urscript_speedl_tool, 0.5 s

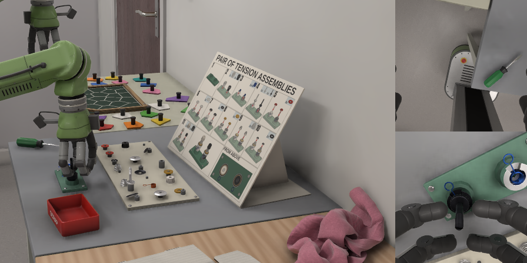R -250 555 1319, 7 100 -1, 9 0 100, 21, tips 18 -19 131, 18 18 131, -18 13 130, -18 -13 130. L -401 386 1689, -1 100 0, 48 0 -88, 126, tips 18 74 147, 18 -74 147, -18 -74 147, -18 74 147. Base. Camera 587, 1 32 95, 100 -2 0

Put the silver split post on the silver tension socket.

speedl(in_tool([-0.007, -0.003, -0.008, 0.00, 0.00, 0.00]), a=5) # right
rq_move(216) # right
set_thumb([0.002, 0.005, -0.002]) # right
set_index([0.000, -0.004, 0.000]) # right
set_middle([0.000, 0.002, 0.001]) # right
set_ring([0.000, 0.000, 0.002]) # right
speedl(in_tool([0.000, 0.000, 0.000, 0.00, 0.00, 0.00]), a=5) # left
rq_move(0) # left
set_thumb([0.000, 0.000, 0.000]) # left
set_index([0.000, 0.000, 0.000]) # left
set_middle([0.000, 0.000, 0.000]) # left
set_ring([0.000, 0.000, 0.000]) # left
set_base([0.000, 0.000, 0.000])
